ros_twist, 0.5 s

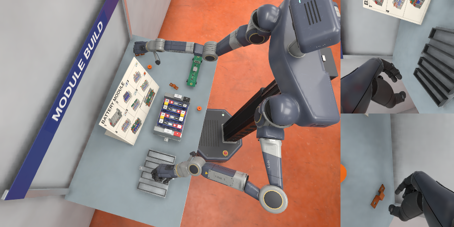R 684 -393 54, 19 -62 -76, 96 29 0, 16, tips 15 25 125, 15 68 125, 6 44 75, -10 40 66, -21 39 59. L 502 448 173, 25 54 -80, -91 42 0, 29, tips 15 -25 124, 23 -68 125, 6 -69 125, -10 -40 66, -22 -39 60. Base. Camera 510 481 1244, -4 -33 -94, -100 -3 5

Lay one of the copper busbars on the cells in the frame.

right_twist: {linear: {x: 0.003, y: -0.003, z: -0.067}, angular: {x: -0.02, y: 0.00, z: 0.00}}
right_gripper: {position: 0.015}
right_thumb: {thumb_x: 0.000, thumb_y: 0.000, thumb_z: 0.000}
right_index: {index_x: 0.000, index_y: 0.000, index_z: 0.000}
right_middle: {middle_x: 0.000, middle_y: 0.000, middle_z: 0.000}
right_ring: {ring_x: 0.000, ring_y: 0.000, ring_z: 0.000}
right_little: {little_x: 0.000, little_y: 0.000, little_z: 0.000}
left_twist: {linear: {x: 0.000, y: 0.000, z: 0.000}, angular: {x: 0.00, y: 0.00, z: 0.00}}
left_gripper: {position: 0.029}
left_thumb: {thumb_x: 0.000, thumb_y: 0.000, thumb_z: 0.000}
left_index: {index_x: 0.000, index_y: 0.000, index_z: 0.000}
left_middle: {middle_x: 0.000, middle_y: 0.000, middle_z: 0.000}
left_ring: {ring_x: 0.000, ring_y: 0.000, ring_z: 0.000}
left_little: {little_x: 0.000, little_y: 0.000, little_z: 0.000}
cmd_vel: {linear: {x: 0.000, y: 0.000}, angular: {z: 0.000}}
